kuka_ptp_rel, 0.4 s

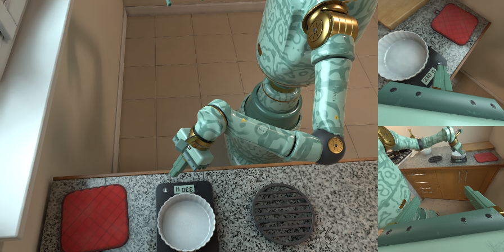R joints 62 33 -39 101 -95 96 -79, 437 -52 245, -23 87 -44, 96 28 4, 110. L joints 21 66 -8 107 69 -94 -106, 504 521 101, 53 31 -79, 46 -89 -4, 0. Torso joints 357. Camera 493 869 883, -4 -54 -84, -100 7 1

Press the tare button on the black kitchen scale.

R: PTP_REL {A1 -0.14, A2 0.00, A3 -0.06, A4 -0.07, A5 -0.02, A6 -0.05, A7 -0.15}
L: PTP_REL {A1 -1.13, A2 -2.68, A3 0.02, A4 -1.27, A5 -2.59, A6 -0.17, A7 2.61}
SET_torso({t1 1.1})
